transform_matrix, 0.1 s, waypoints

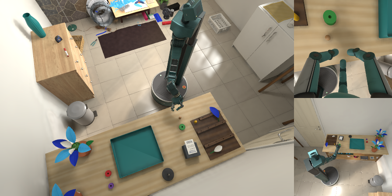R 553 252 128, 40 15 -91, 31 -95 -2, 28, tips 0 -23 152, 19 11 153, -19 11 153. Base. Camera 1095 299 1478, -34 -22 -92, -52 86 -1
matrix: 0.863 0.314 0.396 0.553 0.276 -0.949 0.151 0.252 0.423 -0.021 -0.906 0.128; gripper: 0.028; thumb: 0.000 -0.023 0.152; index: 0.019 0.011 0.153; middle: -0.019 0.011 0.153
base: 0.000 0.000 0.000

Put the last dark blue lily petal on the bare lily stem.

matrix: 0.862 0.317 0.395 0.555 0.280 -0.948 0.152 0.253 0.423 -0.020 -0.906 0.127; thumb: 0.000 -0.022 0.152; index: 0.019 0.010 0.152; middle: -0.020 0.011 0.152
base: 0.036 0.001 0.074
